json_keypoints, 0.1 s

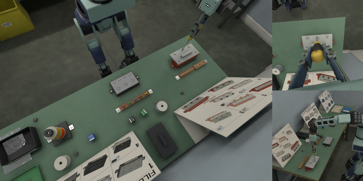R 425 318 212, 0 0 -100, -19 98 0, 31. Base. Camera 681 -218 701, -26 21 -94, 52 85 5
{"arm": {"points": [424.8, 317.9, 331.6, 429.7, 293.6, 211.5, 420.2, 343.2, 211.7]}, "base": [0.0, 0.0, 0.000]}

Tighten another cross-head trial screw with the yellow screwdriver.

{"arm": {"points": [423.8, 317.7, 337.1, 431.4, 296.5, 217.2, 417.1, 338.8, 217.1]}, "base": [0.1, 0.0, 0.000]}
